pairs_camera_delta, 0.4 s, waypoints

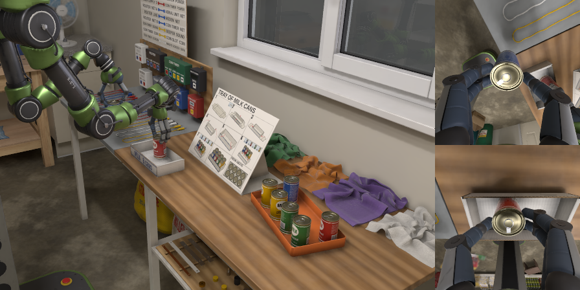R -238 -33 1867, -2 91 41, 63 33 -70, 46, tips 0 -31 145, 12 32 146, -12 32 147. L -435 -179 1923, -2 91 41, 100 0 4, 46, tips 0 32 145, 12 -31 146, -12 -32 146. Base. Camera 1638, 1 -91 -41

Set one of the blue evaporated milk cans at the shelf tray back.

R: position x=-1 y=+5 z=+2 rotation rx=+0.1 ry=+0.1 rz=-0.1 grip=-15 thumb thumb_x=+0 thumb_y=+13 thumb_z=-3 index index_x=+0 index_y=-12 index_z=-3 middle middle_x=+0 middle_y=-10 middle_z=-2 | L: position x=+0 y=-1 z=+0 grip=-15 thumb thumb_x=+0 thumb_y=-15 thumb_z=-3 index index_x=+0 index_y=+14 index_z=-4 middle middle_x=+0 middle_y=+14 middle_z=-3 | base forward=+0 left=+0 turn_left=+0.0
